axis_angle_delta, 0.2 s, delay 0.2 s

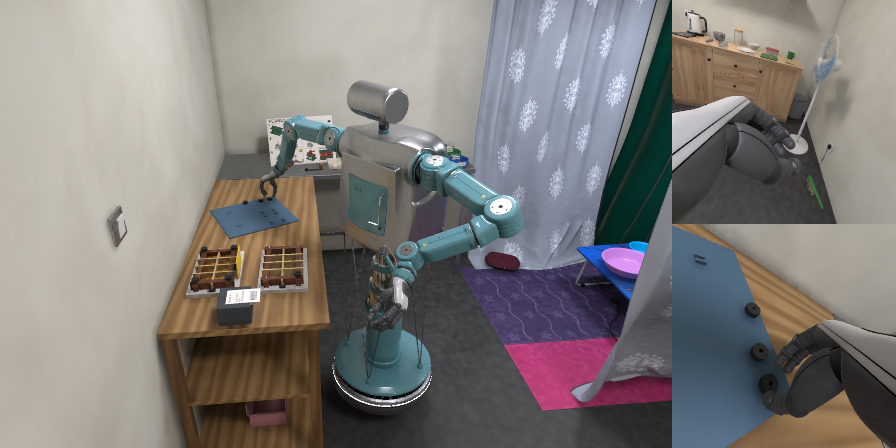R 49 -807 47, 0 0 -100, 41 -91 0, 37, tips 15 21 124, 24 72 125, 6 73 125. L 505 423 221, 78 -26 -57, -31 -95 0, 13, tips 15 -33 124, 21 -61 125, 4 -61 125. Base. Camera 1194 1092 1020, -57 -68 -47, -76 65 -1

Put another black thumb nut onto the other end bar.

right position: 0.0 0.0 -2.1; rotation: -0.87 0.16 -0.46 0.2; gripper: 3.7; thumb: 0.0 0.0 0.0; index: 0.0 0.0 0.0; middle: 0.0 0.0 0.0
left position: 0.0 0.0 0.0; gripper: 1.3; thumb: 0.0 0.0 0.0; index: 0.0 0.0 0.0; middle: 0.0 0.1 0.0
base: 0.0 0.0 0.0
